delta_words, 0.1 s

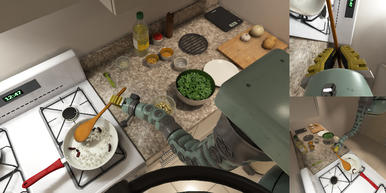R -153 795 495, -86 20 47, -29 -95 -12, 5. Camera 935, -2 84 55, 100 2 0

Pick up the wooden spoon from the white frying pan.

R right 17 up 32 tipaway 1 cw 1 close 5
